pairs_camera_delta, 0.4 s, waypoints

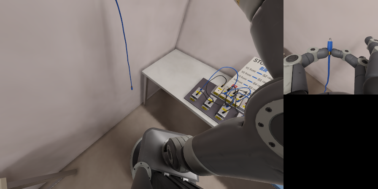R -119 -371 301, -92 -8 38, 29 -80 52, 4, tips 0 -17 159, 30 94 176, 0 11 162, -30 94 176. Base. Head 13 57. Camera 1545, 0 -54 -84

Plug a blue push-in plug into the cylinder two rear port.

position x=+0 y=+0 z=+0 rotation rx=+0.0 ry=+0.0 rz=-0.1 grip=-4 thumb thumb_x=+0 thumb_y=+9 thumb_z=-5 index index_x=+0 index_y=+0 index_z=+0 middle middle_x=+0 middle_y=-15 middle_z=-9 ring ring_x=+0 ring_y=+0 ring_z=+1
